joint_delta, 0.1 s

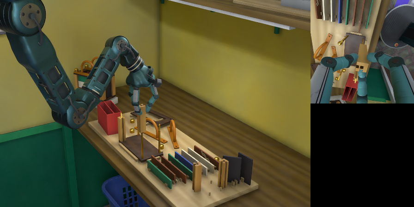R joints -32 16 119 -24 -99 -154, 442 175 234, 2 1 -100, -100 9 -2, 22, tips 0 -18 152, 18 10 152, -17 10 152. Torso joints 766. Base. Camera 102 -1093 813, 27 88 -39, 95 -30 -1

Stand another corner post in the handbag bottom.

R500498498500504502485t500507497i489493494m511496495
